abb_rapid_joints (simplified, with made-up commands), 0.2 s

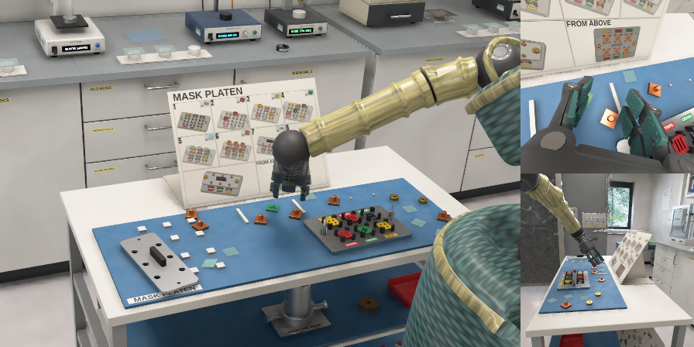R joints 119 21 55 104 -106 -78 -62, 823 -68 80, 53 -37 -77, -57 -82 -1, 54. Torso joints 573. Camera -551 823 963, 77 -45 -46, -48 -88 6
MoveAbsJ [118.9,20.8,55.5,104.0,-106.3,-77.9,-61.8], v10, fine, tool0;
g_MoveTo 54.2;
Set_torso [572.6];

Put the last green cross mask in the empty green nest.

MoveAbsJ [117.0,17.4,55.8,98.1,-104.2,-79.5,-60.5], v150, fine, tool0;
